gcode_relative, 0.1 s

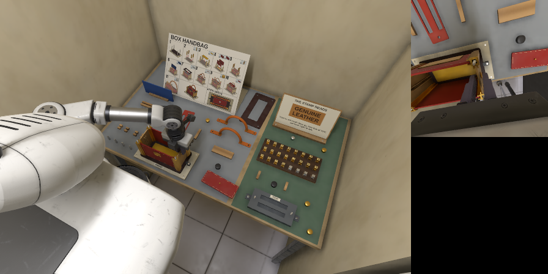R 539 50 121, 0 0 -100, 0 -100 0, 16. Base. Camera 142 -304 1007, 47 27 -84, 44 -89 -4

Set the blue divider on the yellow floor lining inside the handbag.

G4 P0
